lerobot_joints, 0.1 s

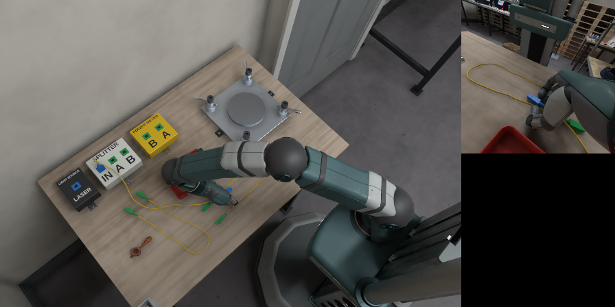R joints -34 57 78 89 -141, 434 215 -2, 3 -44 -90, -100 -7 0, 14, tips 17 27 106, 17 67 108, 6 43 74. Torso joints 570. Base. Camera 177 547 1199, 26 -33 -91, -70 -72 6
{"j1.pos": -34.3, "j2.pos": 57.4, "j3.pos": 78.1, "j4.pos": 88.9, "j5.pos": -140.8, "grip.pos": 14, "thumb_x.pos": 17.5, "thumb_y.pos": 26.6, "thumb_z.pos": 106.3, "index_x.pos": 17.2, "index_y.pos": 67.0, "index_z.pos": 107.7, "middle_x.pos": 6.5, "middle_y.pos": 43.3, "middle_z.pos": 74.2, "t1.pos": 569.6, "forward.pos": 0.0, "left.pos": 0.0, "turn_left.pos": 0.0}

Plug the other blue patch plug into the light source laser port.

{"j1.pos": -34.1, "j2.pos": 56.9, "j3.pos": 78.7, "j4.pos": 88.7, "j5.pos": -140.6, "grip.pos": 14, "thumb_x.pos": 17.4, "thumb_y.pos": 26.9, "thumb_z.pos": 106.2, "index_x.pos": 17.1, "index_y.pos": 66.8, "index_z.pos": 107.6, "middle_x.pos": 5.7, "middle_y.pos": 43.5, "middle_z.pos": 74.6, "t1.pos": 569.6, "forward.pos": 0.0, "left.pos": 0.0, "turn_left.pos": 0.0}
